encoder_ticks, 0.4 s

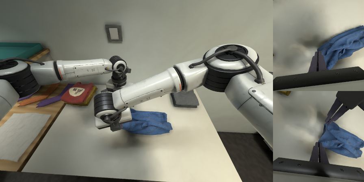R joints 95 -7 -109 96 -100 73 -90, 370 99 89, 22 0 -97, 29 -96 6, 4. L joints 86 22 -98 80 -86 84 43, 486 103 90, -12 0 -99, -25 -97 3, 3. Torso joints 399. Base. Head 3 46. Camera 151 4 570, 70 3 -72, 5 -100 0
3127,1963,807,3145,906,2878,1020,4,3025,2302,933,2954,1066,3002,2532,3,399,0,0,2048,2081,2568

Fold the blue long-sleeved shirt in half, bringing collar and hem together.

3156,2027,841,3214,908,2863,1028,6,3072,2253,917,2934,1085,3055,2564,0,401,0,0,2048,2080,2568
